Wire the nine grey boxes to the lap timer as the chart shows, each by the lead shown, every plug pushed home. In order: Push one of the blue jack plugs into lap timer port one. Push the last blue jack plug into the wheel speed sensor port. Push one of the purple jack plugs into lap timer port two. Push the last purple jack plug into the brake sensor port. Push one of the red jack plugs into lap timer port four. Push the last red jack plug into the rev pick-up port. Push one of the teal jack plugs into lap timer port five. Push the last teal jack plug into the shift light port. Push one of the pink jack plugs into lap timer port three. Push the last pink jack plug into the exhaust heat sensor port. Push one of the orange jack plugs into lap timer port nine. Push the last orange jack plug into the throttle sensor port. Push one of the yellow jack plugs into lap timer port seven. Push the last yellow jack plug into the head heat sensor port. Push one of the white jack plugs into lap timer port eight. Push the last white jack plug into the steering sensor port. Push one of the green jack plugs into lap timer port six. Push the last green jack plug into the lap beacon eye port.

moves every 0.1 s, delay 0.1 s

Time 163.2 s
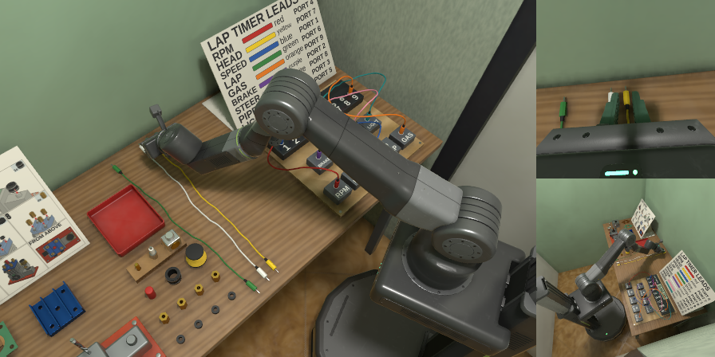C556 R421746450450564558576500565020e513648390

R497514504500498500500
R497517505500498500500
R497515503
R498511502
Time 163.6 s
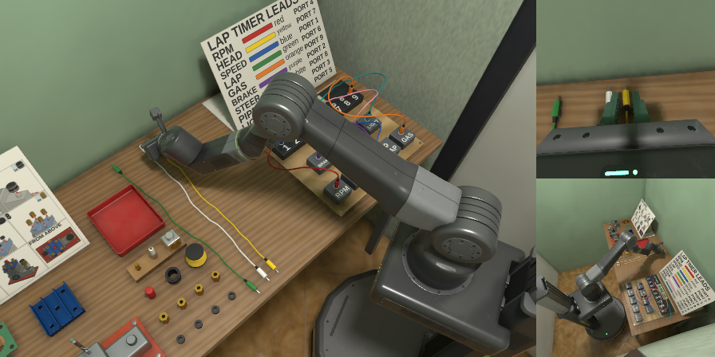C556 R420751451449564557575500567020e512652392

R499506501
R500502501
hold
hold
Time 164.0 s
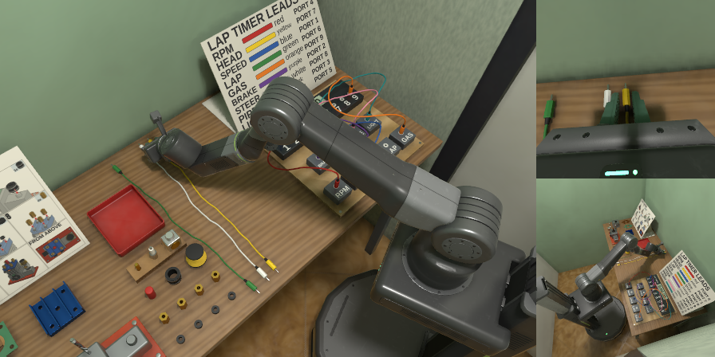C556 R419755452449564557574500567020e511655393

R501501500500500500480
hold
hold
hold
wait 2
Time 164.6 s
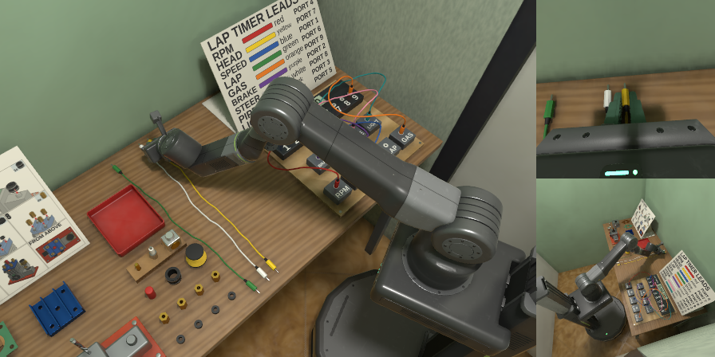C556 R419755452449564557574500567011e511655393

hold
hold
R503491498
R505478496499500499500
R507461494500501499500
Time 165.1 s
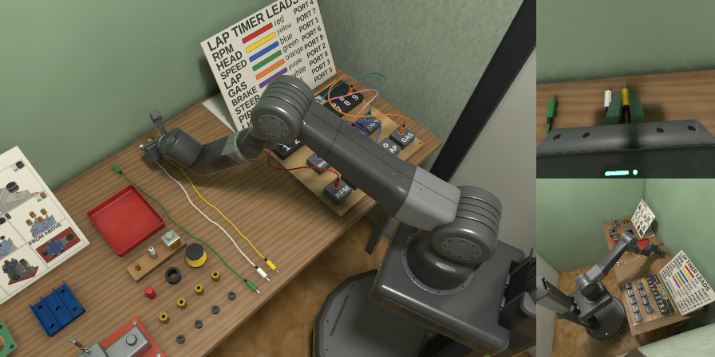C556 R420752452449564557574500567011e511654393

R509451492503503499500
R513443490505506499500
R518440491505508498500
R528442493504510496500
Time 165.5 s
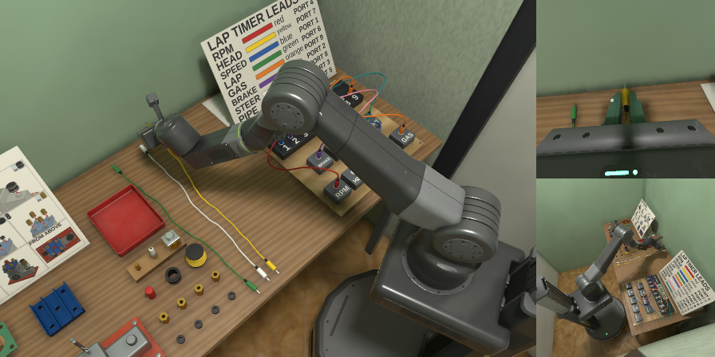C556 R424730448453562563578496563011e516639386

R538448497503512493500
R549458500501514490500
R557468503498516488500
R562478506494517486500
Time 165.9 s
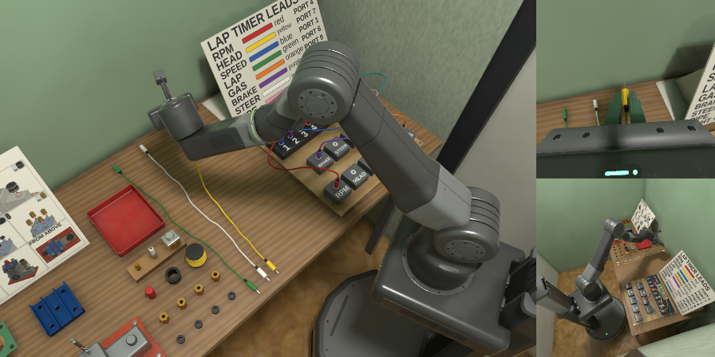C556 R442709447473565571587485547011e526621377

R565486508491517485500
R566490510488517485500
R566491511484518485500
R566494512480518487500
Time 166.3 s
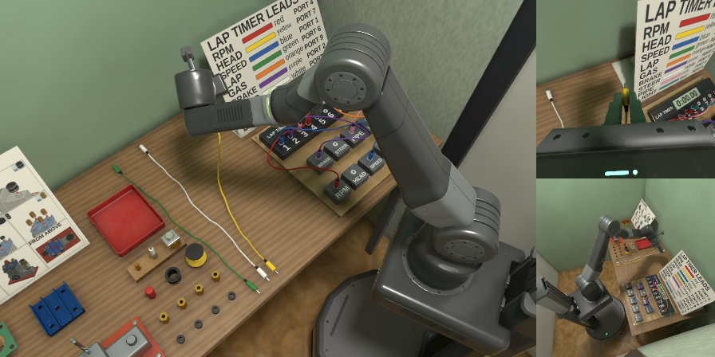C556 R470703451505578563592471528011e535612376

R565497514477517489500
R565500518473516492500
R563503521471516495500
R562507524470515498500
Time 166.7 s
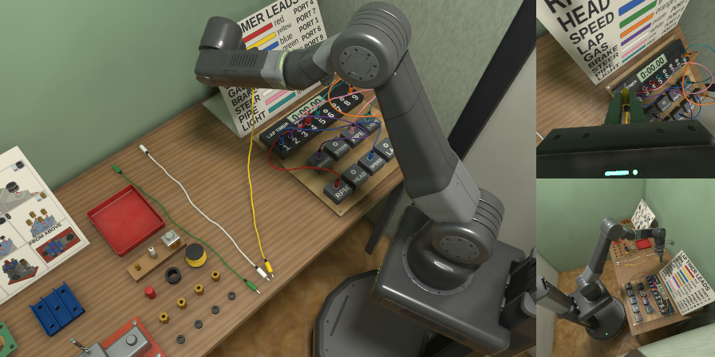C556 R498702458529592527593466517011e543609385

R561509526470514502500
R560511528470513506500
R559513529472513509500
R558516529475512512500
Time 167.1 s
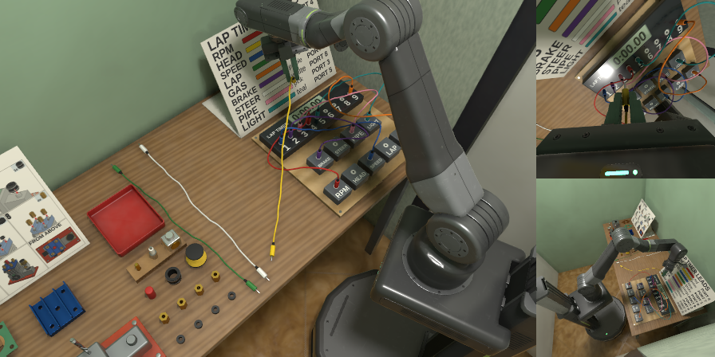C556 R524707470524594477597478511011e552615406

R556519527477510513500
R552526523480509513500
R546535519482508511500
R531540510487505506500
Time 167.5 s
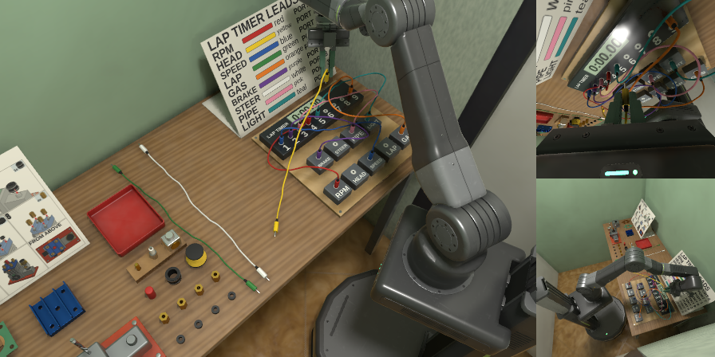C556 R548718482500583445600499499011e566628429

R516541502491503501500
R507534498495501499500
R504525497497500499500
R502512498499500499500
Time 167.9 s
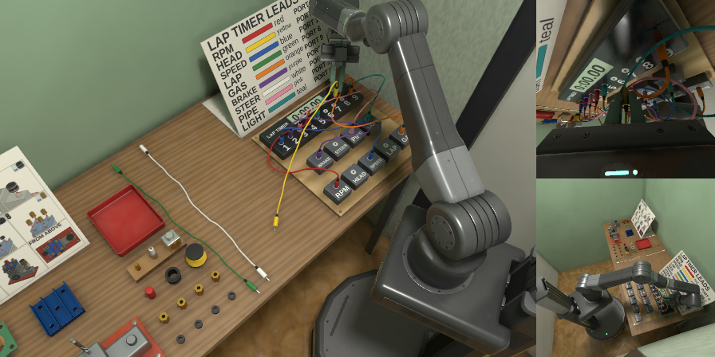C556 R555734484496575434600501496011e570643442

hold
hold
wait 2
R500499498
hold
